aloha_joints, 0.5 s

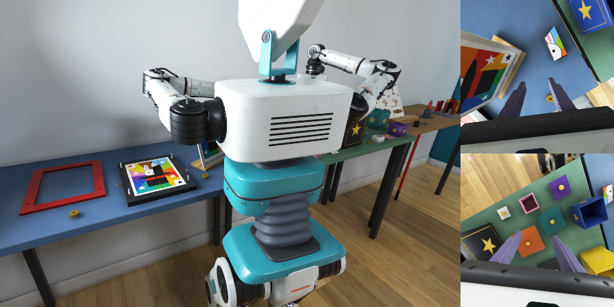R joints 123 64 -107 91 -75 103 -128, 450 -400 1028, 0 0 -100, 43 90 0, 74. L joints 99 13 -98 105 -83 82 72, 365 -3 882, -1 1 -100, -32 -95 -1, 55. Torso joints 314. Base. Camera -529 346 1323, 85 -31 -42, -33 -94 3
[1.721, 0.229, -1.714, 1.838, -1.447, 1.437, 1.262, 0.43, 2.154, 1.122, -1.876, 1.591, -1.317, 1.790, -2.240, 0.58, 0.314, 0.000, 0.000, 0.000]

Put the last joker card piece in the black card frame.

[1.673, -0.040, -1.724, 1.390, -1.444, 1.433, 1.423, 0.43, 2.155, 1.121, -1.875, 1.591, -1.315, 1.791, -2.240, 0.58, 0.314, 0.000, 0.000, 0.000]
